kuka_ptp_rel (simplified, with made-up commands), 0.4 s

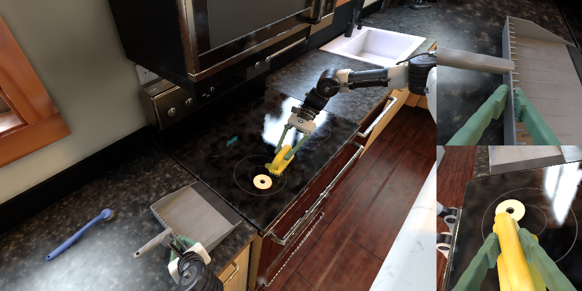R joints 104 65 -105 82 -48 49 -155, 520 -378 75, -1 79 -61, 100 2 0, 26. L joints 60 39 -76 122 0 -69 -102, 551 116 32, 75 -22 -63, -18 -98 13, 2. Torso joints 513. Camera 197 243 759, 54 -49 -68, -70 -71 -5

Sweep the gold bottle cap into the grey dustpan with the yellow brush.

R: PTP_REL {A1 1.09, A2 -9.61, A3 -1.76, A4 -13.20, A5 -1.20, A6 5.19, A7 -1.51}
R: GRIP(0.0)
L: PTP_REL {A1 0.10, A2 0.02, A3 -0.25, A4 0.10, A5 0.38, A6 -0.11, A7 -0.20}
L: GRIP(0.4)
